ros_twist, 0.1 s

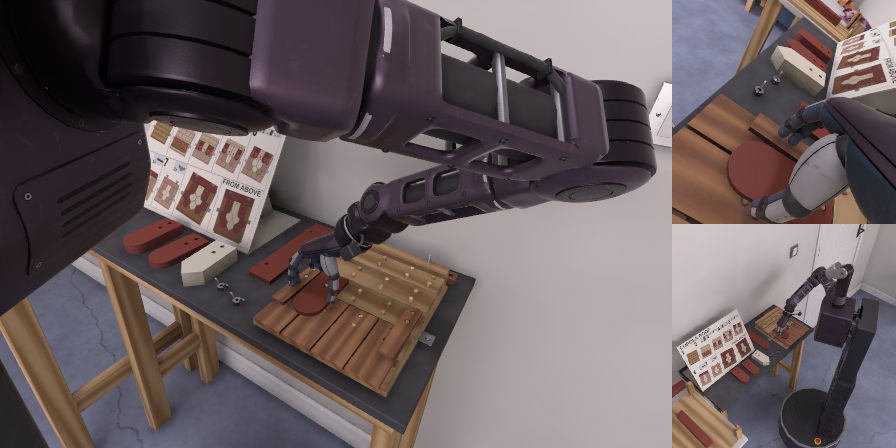R 341 -178 57, -13 6 -99, 40 92 0, 62, tips 12 2 104, 20 77 105, 5 77 105, -8 34 54, -18 34 49. Base. Camera -153 -272 475, 86 11 -50, 16 -98 6

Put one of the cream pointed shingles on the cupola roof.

twist: {linear: {x: 0.018, y: 0.096, z: 0.043}, angular: {x: -0.01, y: -0.04, z: 0.04}}
gripper: {position: 0.062}
thumb: {thumb_x: 0.000, thumb_y: 0.000, thumb_z: 0.000}
index: {index_x: 0.000, index_y: 0.000, index_z: 0.000}
middle: {middle_x: 0.000, middle_y: 0.000, middle_z: 0.000}
ring: {ring_x: 0.000, ring_y: 0.000, ring_z: 0.000}
little: {little_x: 0.009, little_y: -0.012, little_z: 0.006}
cmd_vel: {linear: {x: 0.000, y: 0.000}, angular: {z: 0.00}}
